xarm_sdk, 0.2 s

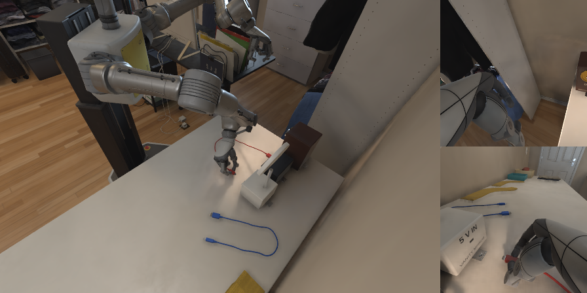R 577 -315 13, 40 -32 -86, -62 -78 0, 0, tips 18 39 122, 19 63 123, 7 49 67, -11 47 60. L 650 124 296, 4 -17 -98, -97 -24 0, 16, tips 16 -28 122, 18 -73 123, 7 -47 80, -11 -44 71. Base. Camera 544 -833 763, -3 66 -75, 99 10 4
right.set_servo_cartesian([576.8, -314.7, 13.2, 179.9, -30.6, -38.3])
right.set_gripper_position(2)
right.move_thumb(17.8, 39.3, 121.9)
right.move_index(18.7, 62.9, 123.3)
right.move_middle(6.8, 48.7, 67.3)
right.move_ring(-11.5, 46.5, 59.7)
left.set_servo_cartesian([649.7, 123.8, 296.3, 180.0, -10.3, -76.2])
left.set_gripper_position(129)
left.move_thumb(16.1, -28.3, 121.6)
left.move_index(17.6, -73.1, 123.1)
left.move_middle(7.2, -47.4, 80.2)
left.move_ring(-10.7, -43.9, 71.2)
base.move(0.0, 0.0, 0.0)

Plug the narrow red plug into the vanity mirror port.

right.set_servo_cartesian([576.5, -314.2, 6.2, 180.1, -30.5, -38.3])
right.set_gripper_position(0)
right.move_thumb(18.9, 53.3, 116.9)
right.move_index(20.8, 49.8, 117.1)
right.move_middle(6.8, 48.4, 66.6)
right.move_ring(-11.5, 46.4, 59.7)
left.set_servo_cartesian([649.7, 123.9, 296.3, 180.0, -10.3, -76.2])
left.set_gripper_position(125)
left.move_thumb(15.6, -28.5, 121.6)
left.move_index(17.5, -73.0, 123.0)
left.move_middle(7.1, -47.5, 80.4)
left.move_ring(-10.8, -44.2, 70.4)
base.move(0.1, 0.0, 0.0)
